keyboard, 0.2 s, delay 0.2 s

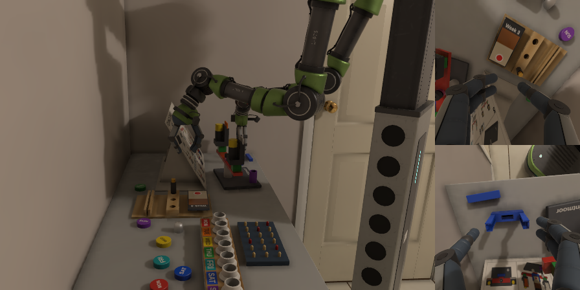R 114 485 1690, 0 100 0, 10 0 -100, 97, tips 0 -58 146, 12 56 147, -12 56 147. L -98 384 1262, 2 100 3, -89 3 -45, 34, tips 0 26 145, 12 -25 146, -12 -25 146. Base. Camera 578, 1 28 96, 100 -2 0

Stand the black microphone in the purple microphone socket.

L> a7 f24 w1 x1
